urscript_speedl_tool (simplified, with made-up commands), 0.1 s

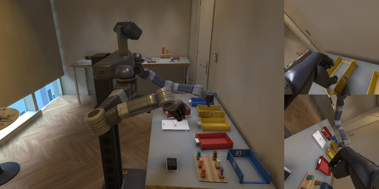R 169 479 860, 44 90 9, 7 -13 99, 0, tips 9 44 120, 17 47 123, 4 50 125, -12 51 122, -28 53 109. L 492 606 1323, 29 93 22, -57 35 -74, 33, tips 15 -23 124, 21 -71 125, 4 -71 125, -13 -71 121, -27 -74 109. Base. Camera 1570, -1 36 93, 100 4 0

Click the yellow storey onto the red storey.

right: speedl(in_tool([0.000, 0.000, 0.000, 0.00, 0.00, 0.00]), a=5)
right: rq_move(253)
right: set_thumb([-0.027, -0.074, 0.066])
right: set_index([0.005, 0.039, 0.025])
right: set_middle([-0.004, 0.027, 0.009])
right: set_ring([0.000, 0.000, 0.000])
right: set_little([0.000, 0.000, 0.000])
left: speedl(in_tool([0.008, -0.010, 0.022, -0.08, -0.09, -0.70]), a=5)
left: rq_move(167)
left: set_thumb([0.000, 0.000, 0.000])
left: set_index([0.000, 0.000, 0.000])
left: set_middle([0.000, 0.000, 0.000])
left: set_ring([0.000, 0.000, 0.000])
left: set_little([0.000, 0.000, 0.000])
set_base([0.000, 0.000, 0.00])
